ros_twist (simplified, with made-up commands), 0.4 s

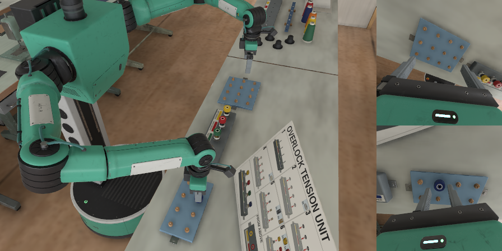R 633 -290 62, 0 -1 -100, 28 -96 1, 40. L 627 345 169, 0 0 -100, 27 -96 0, 110. Base. Camera 799 -753 848, -28 66 -70, 93 37 -2

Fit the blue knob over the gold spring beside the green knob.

right_twist: {linear: {x: 0.000, y: -0.001, z: -0.007}, angular: {x: 0.00, y: 0.00, z: 0.02}}
right_gripper: {position: 0.040}
left_twist: {linear: {x: 0.000, y: 0.000, z: 0.000}, angular: {x: 0.00, y: 0.00, z: 0.00}}
left_gripper: {position: 0.110}
cmd_vel: {linear: {x: 0.000, y: 0.000}, angular: {z: 0.000}}
